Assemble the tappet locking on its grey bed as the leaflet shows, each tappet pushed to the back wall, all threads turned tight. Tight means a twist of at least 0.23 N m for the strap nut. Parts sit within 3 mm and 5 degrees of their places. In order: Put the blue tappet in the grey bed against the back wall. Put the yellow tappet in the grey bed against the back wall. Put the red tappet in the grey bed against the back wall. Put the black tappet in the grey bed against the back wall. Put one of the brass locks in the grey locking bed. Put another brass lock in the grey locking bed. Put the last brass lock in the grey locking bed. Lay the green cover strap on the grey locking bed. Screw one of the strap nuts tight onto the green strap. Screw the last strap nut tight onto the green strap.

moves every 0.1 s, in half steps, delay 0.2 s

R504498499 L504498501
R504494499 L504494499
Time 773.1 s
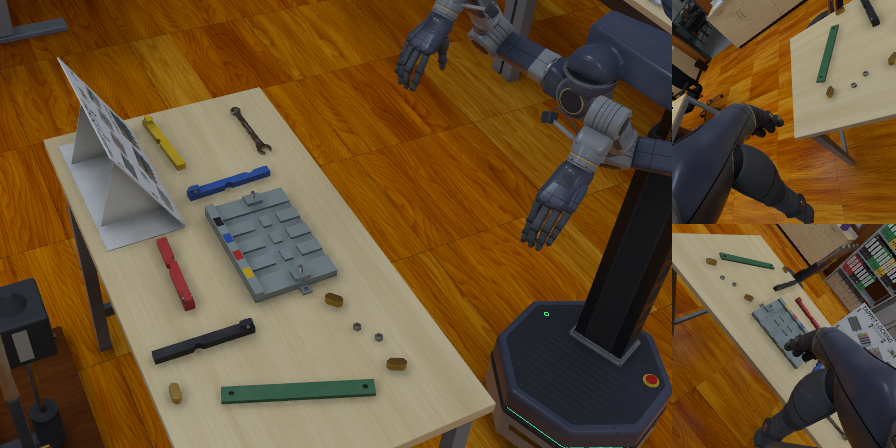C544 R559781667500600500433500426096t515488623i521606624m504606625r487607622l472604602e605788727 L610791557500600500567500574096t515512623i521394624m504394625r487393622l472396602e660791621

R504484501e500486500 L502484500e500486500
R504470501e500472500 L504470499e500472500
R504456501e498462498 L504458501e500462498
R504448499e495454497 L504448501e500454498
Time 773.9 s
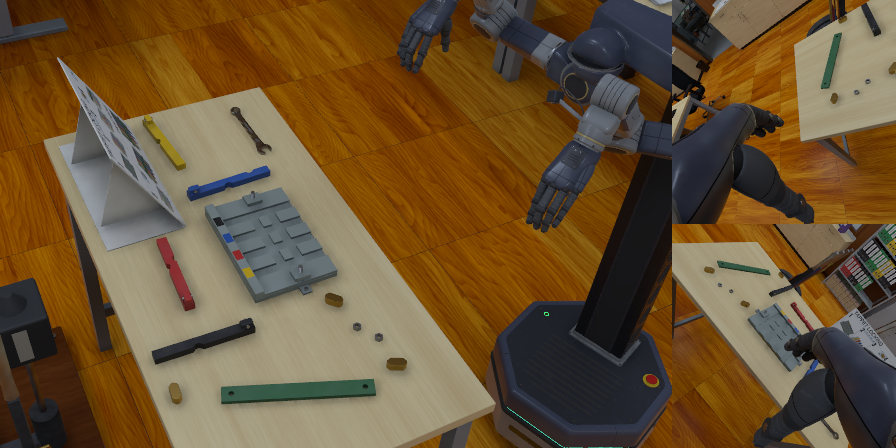C544 R559768667500600500433500426096t515488623i521606624m504606625r487607622l472604602e605776726 L610777557500600500567500574096t515512623i521394624m504394625r487393622l472396602e660780621

R504460501e500464500 L504460501e500462500
R504464499e498466500 L504464501e500466502
R504460499e498464498 L504462501e500462500
R504456499e500460500 L504458499e500458500
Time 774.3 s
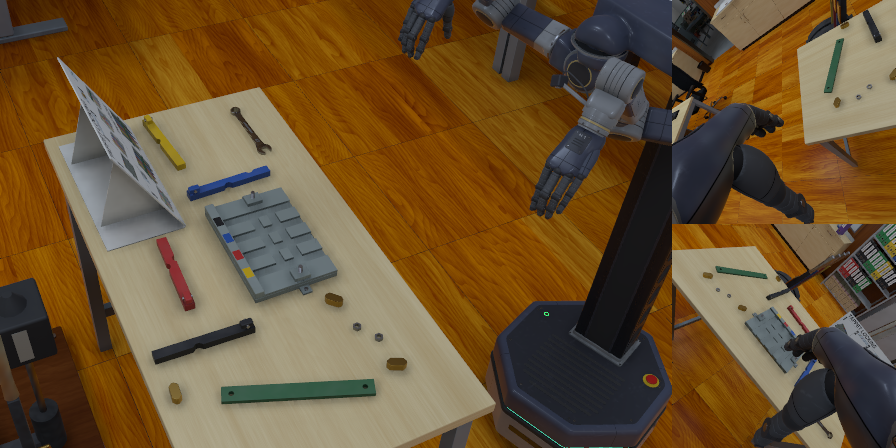C544 R559759667500600500433500426096t515488623i521606624m504606625r487607622l472604602e605767726 L610769557500600500567500574096t515512623i521394624m504394625r487393622l472396602e660771621

R504462501e500466500 L504464499e500464500
R504470501e500472500 L502470502e502472498
R504478499e502478502 L502478502e502476502
L504490499
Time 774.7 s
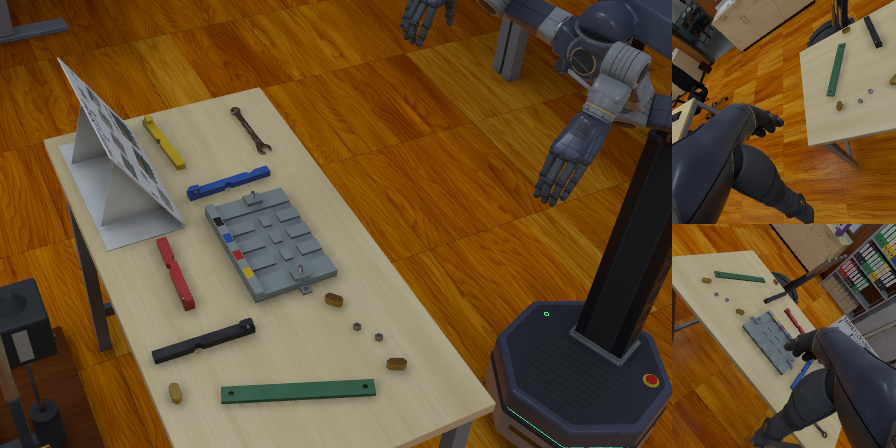C544 R559751667500600500433500426096t515488623i521606624m504606625r487607622l472604602e605759726 L610761557500600500567500574096t515512623i521394624m504394625r487393622l472396602e660762621

hold
hold
hold
hold
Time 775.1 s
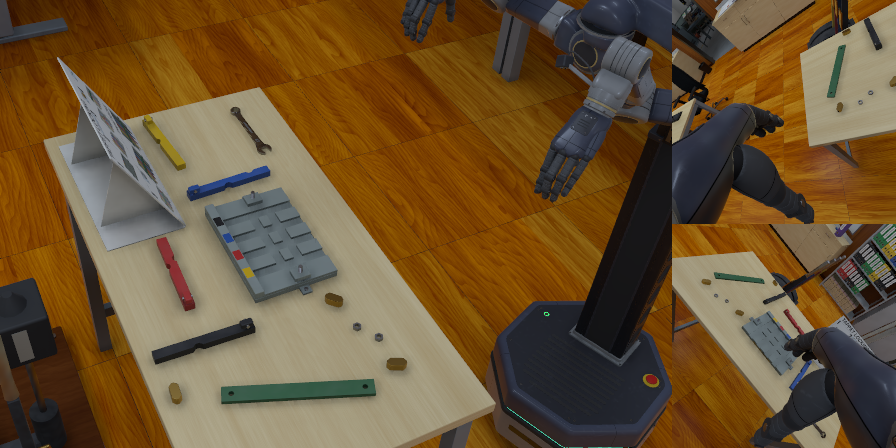C544 R559749667500600500433500426096t515488623i521606624m504606625r487607622l472604602e606756727 L610759557500600500567500574096t515512623i521394624m504394625r487393622l472396602e660760622

R504496501
Rr500498500
Ri501500500m501500500r500475500l501490505
Ri502500500m502500500r501445484l504460505
Ri502500500r502441458l507438483
Rr502463446l506449456
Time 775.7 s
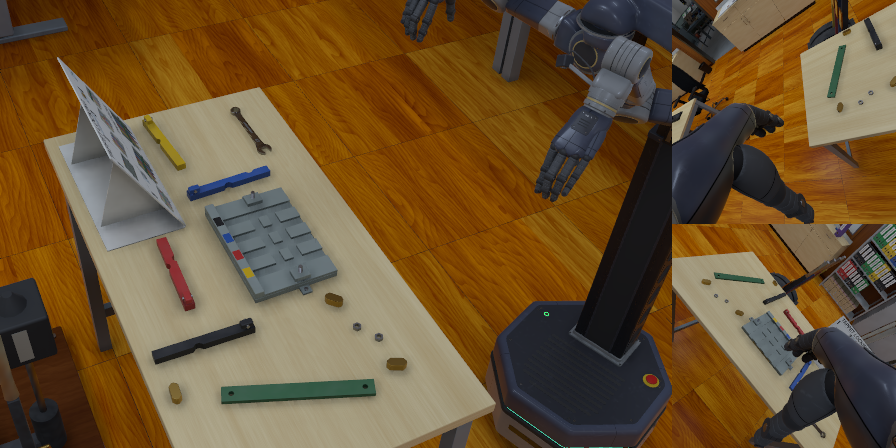C544 R559749667500600500433500426096t515488623i521606624m504606625r487599622l472602603e605756727 L610759557500600500567500574096t515512623i521394624m504394625r487393622l472396602e660759621

Rr501488463l503477457
Rl500498474
Rr500501497l500500494
Rr501501499l501500498
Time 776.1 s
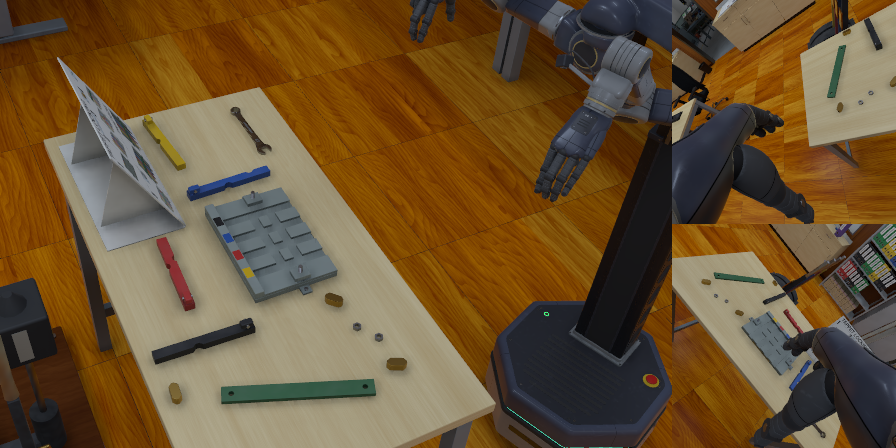C544 R559749667500600500433500426096t515488623i523606624m506606625r489540570l479538569e605756727 L610759557500600500567500574096t515512623i521394624m504394625r487393622l472396602e660759621

Rl501500498 B503498499
Rr500500499 B508493497
B514489494
B520485492
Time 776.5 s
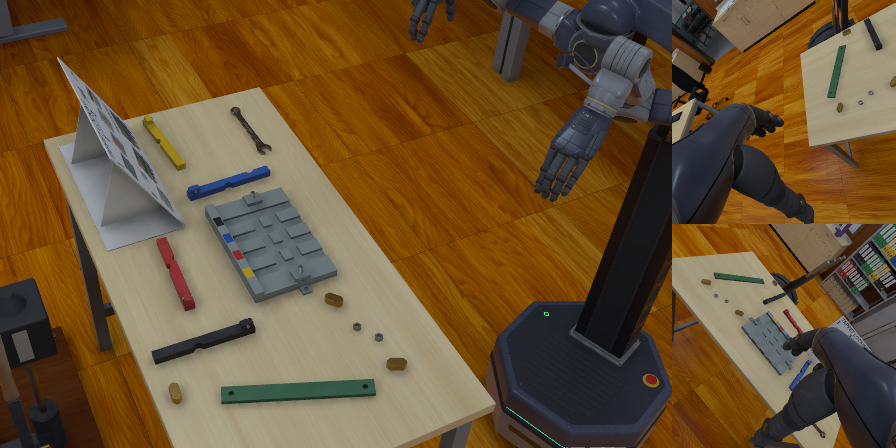C544 R559749667500600500433500426096t515488623i523606624m506606625r490541567l479538561e605756727 L610759557500600500567500574096t515512623i521394624m504394625r487393622l472396602e659759621

B525481490
B529476488
B533473486
B537470485
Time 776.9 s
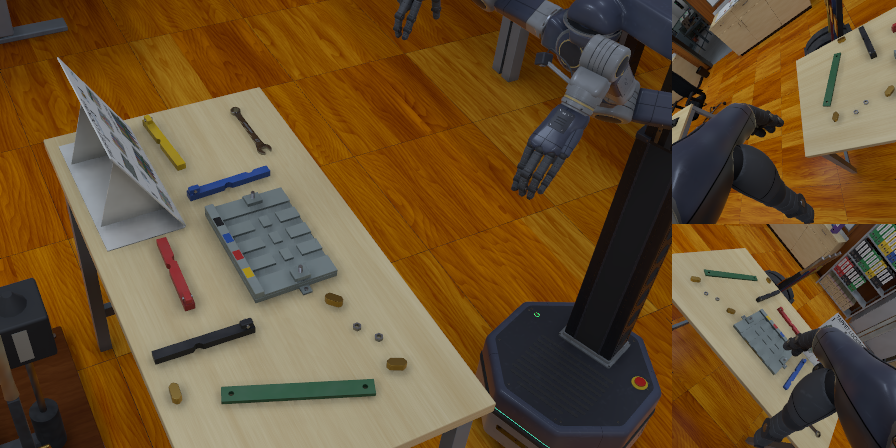C544 R549749669500600500431500427096t515488623i523606624m506606625r490540566l479539560e596756727 L597759557500600500569500573096t515512623i521394624m504394625r487393622l472396602e648759621

B541467483
B545464482
B548461481
B550459480
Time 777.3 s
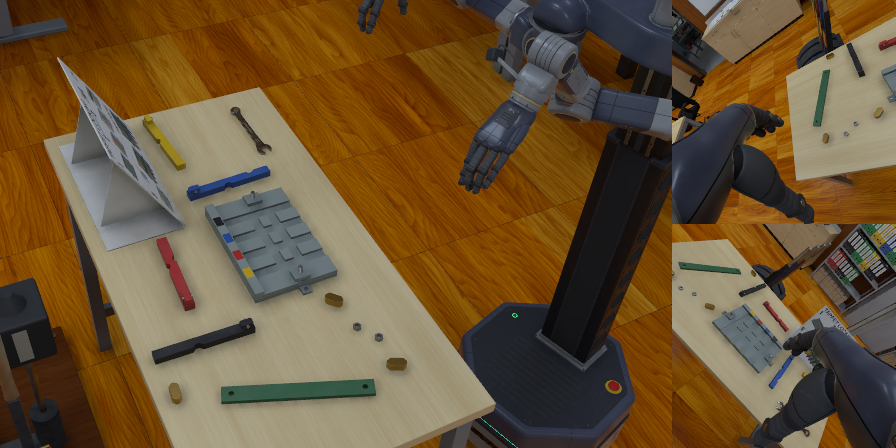C544 R529749673500600500428500431096t515488623i523606624m506606625r490540566l479539560e580756729 L572759560500600500572500569096t515512623i521394624m504394625r487393622l472396602e626759620

B552458478
B554456478
B555455478
B555455478
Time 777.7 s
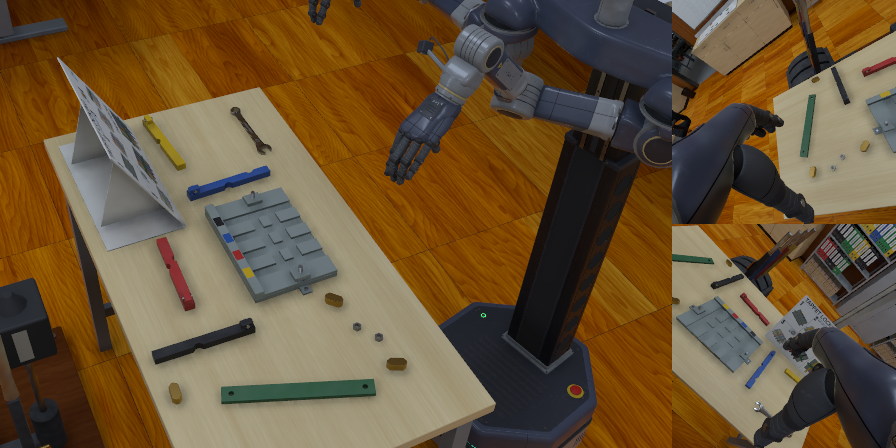C544 R502749680500600500424500436096t515488623i523606624m506606625r490540566l479539560e557756733 L538759564500600500576500565096t515512623i521394624m504394625r487393622l472396602e596759621

B554456477
R504498499 B554456477
B553457478
B551459479
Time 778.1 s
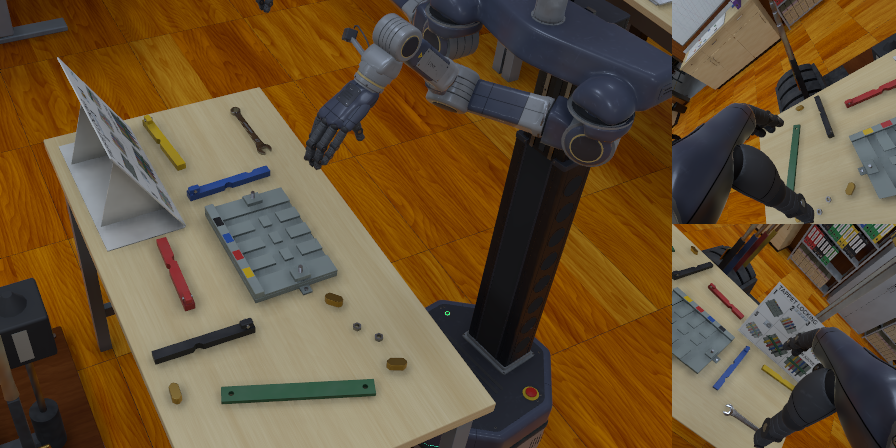C544 R474749690500600500419500441096t515488623i523606624m506606625r490540566l479539560e532756739 L501759572501600500581500559096t515512623i521394624m504394625r487393622l472396602e564759625

B549460480
B546462481
B543465483
B540468484
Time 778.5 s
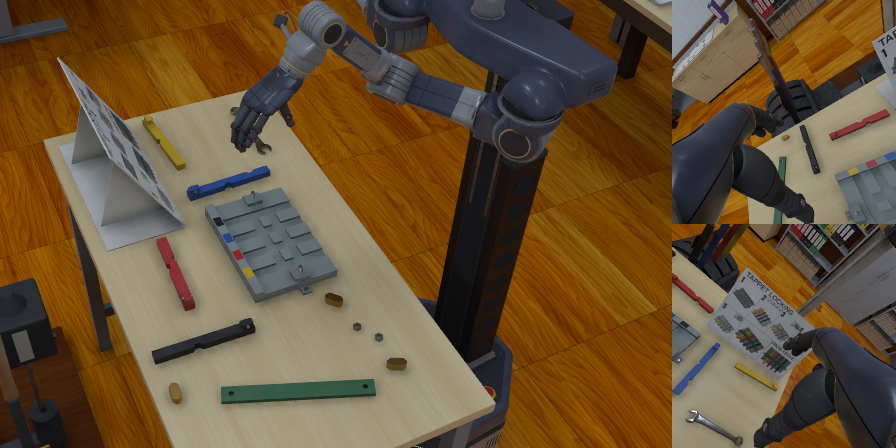C544 R448749701500600500416500447096t515488623i523606624m506606625r490540566l479539560e509756746 L467759581501600500584500554096t515512623i521394624m504394625r487393622l472396602e533759630

B536471485
B531475487
B527479489
B522483491
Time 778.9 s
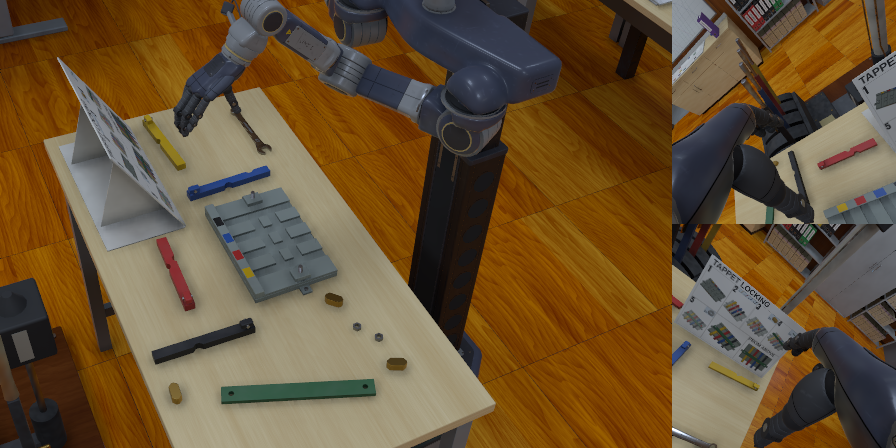C544 R428749711500600500413500451096t515488623i523606624m506606625r490540566l479539560e491756753 L441759591501600500587500549096t515512623i521394624m504394625r487393622l472396602e510759636

B516487494
B511491496
B506495497
hold
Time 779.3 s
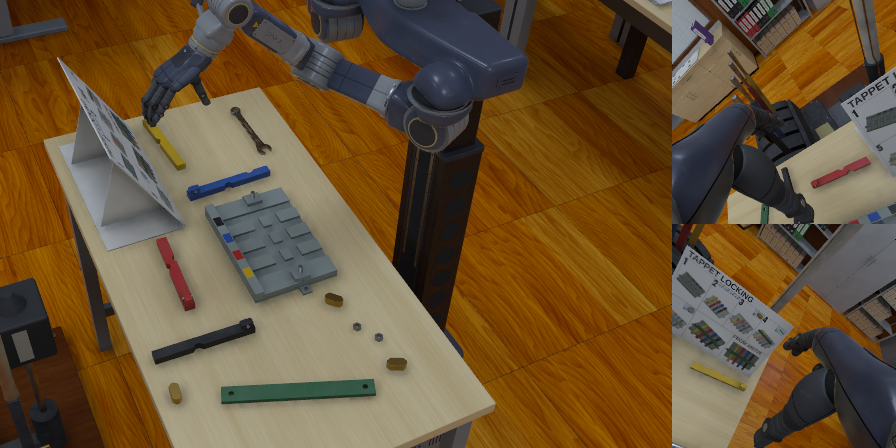C544 R417749717501600500412500453096t515488623i523606624m506606625r490540566l479539560e482756757 L427759596501600500588500547096t515512623i521394624m504394625r487393622l472396602e497759640

hold
hold
hold
hold
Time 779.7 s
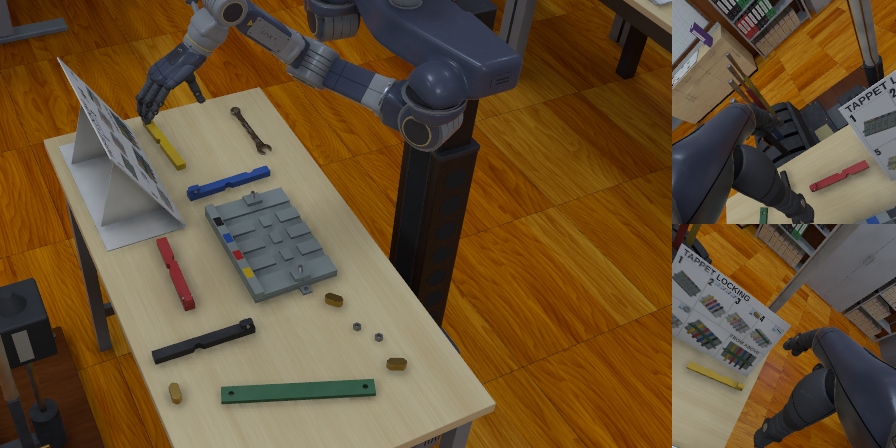C544 R416749718500600500411500454096t515488623i523606624m506606625r490540566l479539560e480756758 L425759597500600500589500546096t515512623i521394624m504394625r487393622l472396602e495759640

hold
hold
hold
hold
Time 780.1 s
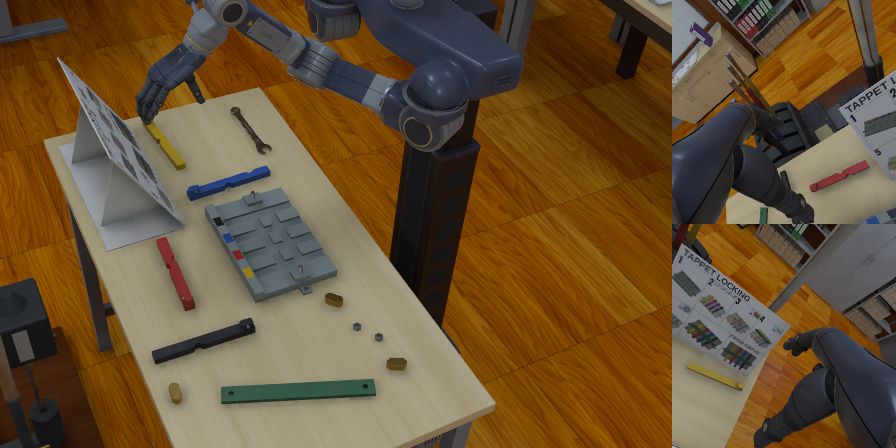C544 R415749718500600500411500454096t515488623i523606624m506606625r490540566l479539560e480756758 L425759597500600500589500546096t515512623i521394624m504394625r487393622l472396602e495759640

R508512490500506500500t500508501i500489501m500492500
R510528481500514500500t500512501i500485501m500488500
R516548470500522500500t500512501i501487500m500488500
R522562460500528500500t500512500i501489500m500488500
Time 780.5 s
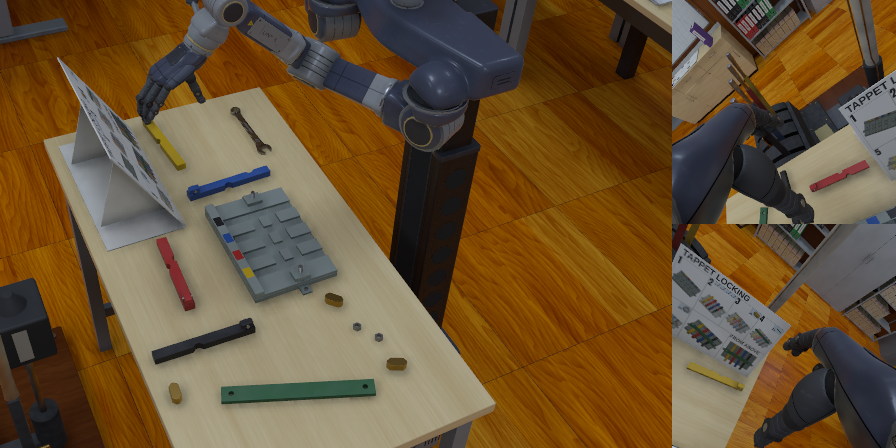C544 R416750717500600500411500455096t515490624i523602625m506604625r490540566l479539560e480757758 L425759597500600500589500546096t515512623i521394624m504394625r487393622l472396602e495759640

R524574454500534500500t500513500i500488500m500488500e522534505
R527580447500538500500t500512500i500488500m500488500e520530506
R529582446500540502500t500512500i500488500m501488500e511524502
R527584447500540500500t500511500i500495500m501488500
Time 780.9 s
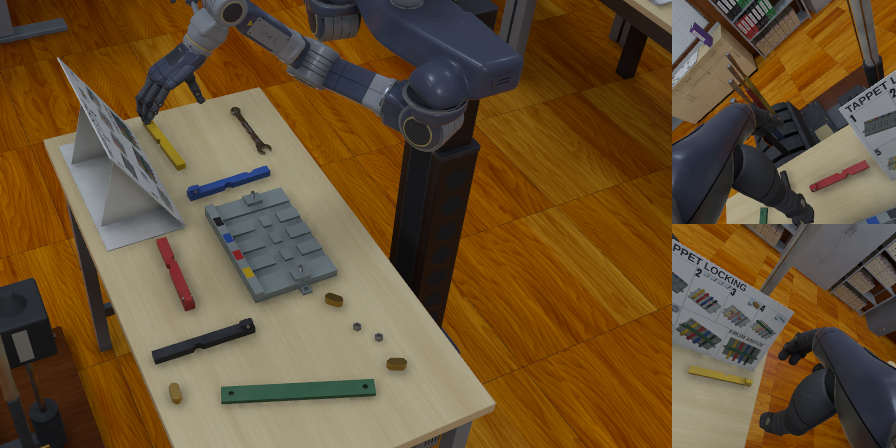C544 R420764709501600500403501475064t515506624i524584625m506588625r490540566l479539560e484764759 L425759597500600500589500546096t515512623i521394624m504394625r487393622l472396602e495759640

R525584447500538500500t500509500i500495500m500495500
R527584447500538500500t500502500i500497500m500495500
R527584445498540500500i500499500m500499500e451500484
R527582445498540500500t500505499i500497499m500495499r500500499l500501499e440468481
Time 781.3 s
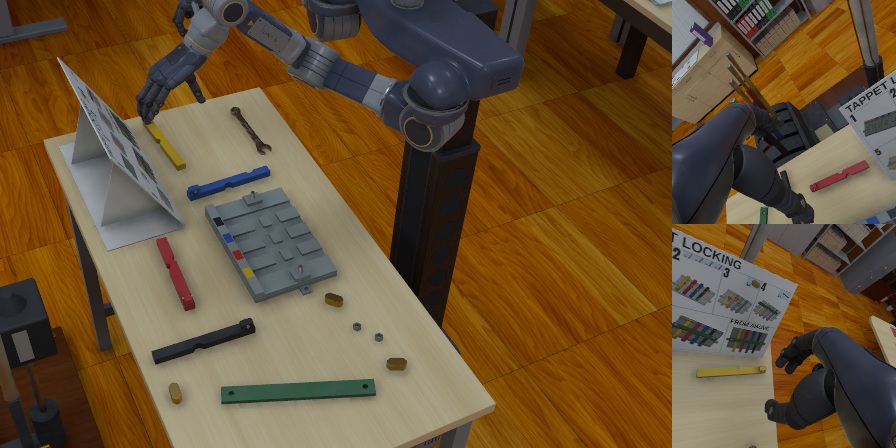C544 R425783698500600500400500505038t515520624i524574625m507574625r490540566l479539560e483768758 L425759597500600500589500546096t515512623i521394624m504394625r487393622l472396602e495759640

R527582447500540500500t500502500i500499500m500499500r500500501l500501500e420440465
R527584447500540500500t500506499i500497500m500497499r500500499l500500499e400438447
R527584447500540500500t500499500i500501500m500501500r500500501l500500501e388452421
R527584447500540500500i500501500e387472398
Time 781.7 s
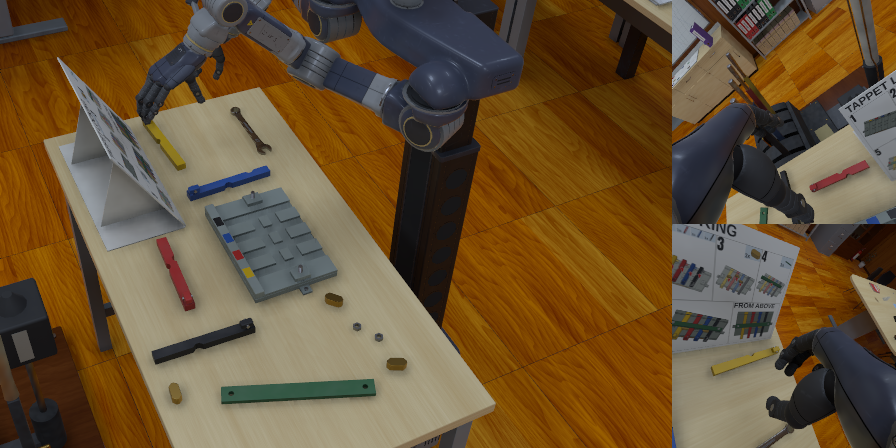C544 R430802686500600500406500535032t515523624i524570625m506570625r490540566l479539559e469762753 L425759597500600500589500546096t515512623i521394624m504394625r487393622l472396602e495759640

R527584447500540500500e396488384
R527584447500540500500e411500377
R527584449500540500500l500500499e430520380
R525582449500540500500e452552398
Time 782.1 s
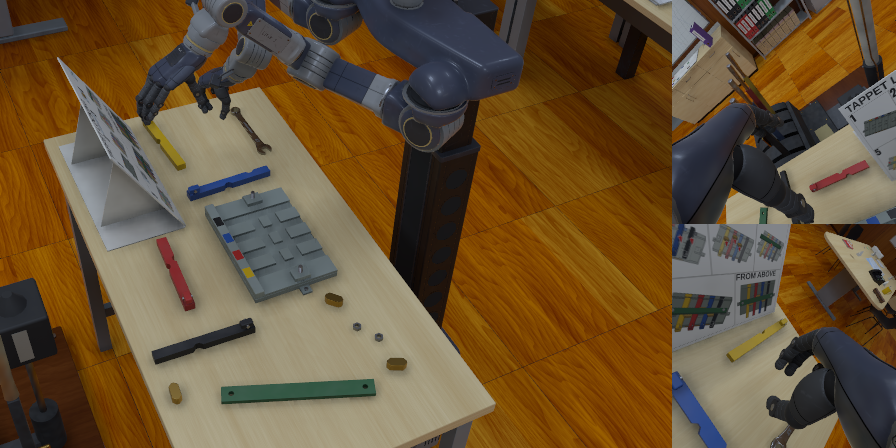C544 R436822674500600500421500561033t515523624i524571625m506571625r490540566l478539560e445755731 L425759597500600500589500546096t515512623i521394624m504394625r487393622l472396602e495760640

R524576454500536500500e472570422
R522570462500530500500e488570439
R515556474500518500500e496548462
R507538486498508500500
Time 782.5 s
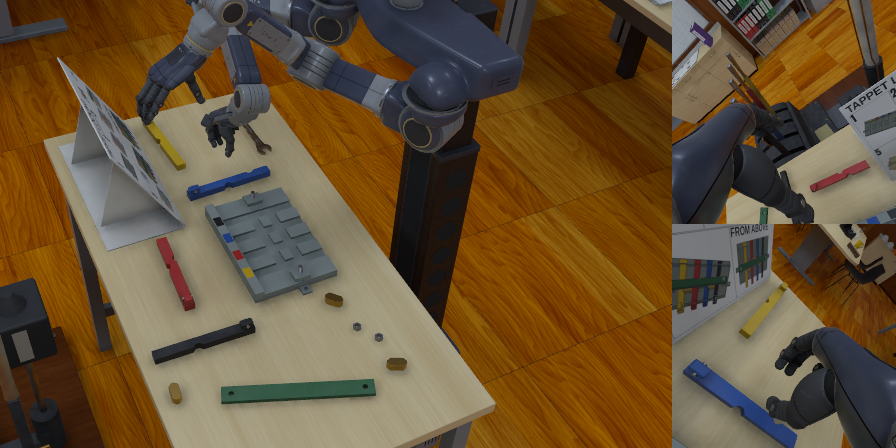C544 R441840663500600501442499581033t515522624i524571625m506571625r490540566l478539559e433765708 L425759597500600500589500546096t515512623i521394624m504394625r487393622l472396602e495760640

R505518495498504500500
R503504497
hold
hold
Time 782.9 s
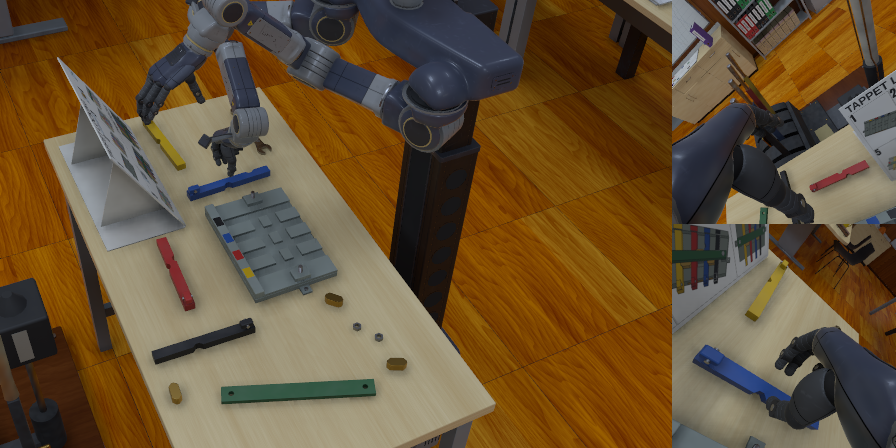C544 R442850660500600500450500586033t515522624i524571625m506571625r490540566l478539559e433773702 L425759597500600500589500546096t515512623i521394624m504394625r487393622l472396602e495759640

hold
hold
R504498499
R506496499
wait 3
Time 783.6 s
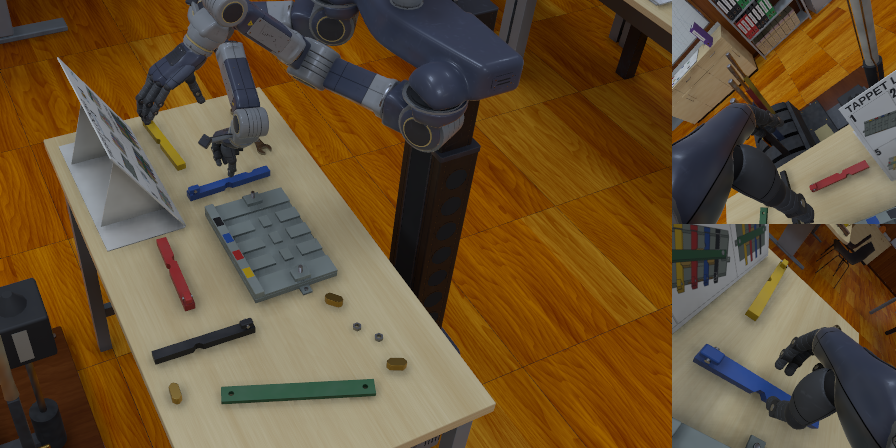C544 R443849659500600500450500586033t515522624i524571625m506571625r490540566l478539559e433773702 L425759597500600500589500546096t515512623i521394624m504394625r487393622l472396602e495759640

R500514502
R498530502
R498542502
R500546500
